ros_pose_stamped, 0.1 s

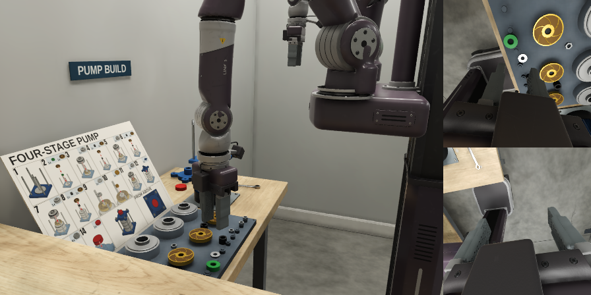R 287 -293 1156, 1 0 -100, 6 -100 0, 94. L 280 380 838, -1 -1 -100, 92 -38 0, 38. Base. Camera -24 996 1180, 41 -88 -26, -91 -42 0
right_pose: {position: {x: 0.2866, y: -0.2933, z: 1.1555}, orientation: {x: -1.000, y: -0.029, z: -0.006, w: 0.001}}
right_gripper: {position: 0.0940}
left_pose: {position: {x: 0.2798, y: 0.3803, z: 0.8375}, orientation: {x: 0.831, y: 0.557, z: -0.006, w: 0.002}}
left_gripper: {position: 0.0378}
base: {forward: 0.0000, left: 0.0000, turn_left: 0.000}

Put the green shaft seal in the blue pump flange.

right_pose: {position: {x: 0.2868, y: -0.2930, z: 1.1554}, orientation: {x: -1.000, y: -0.029, z: -0.005, w: 0.000}}
left_pose: {position: {x: 0.2760, y: 0.4041, z: 0.8066}, orientation: {x: 0.795, y: 0.606, z: -0.002, w: -0.001}}
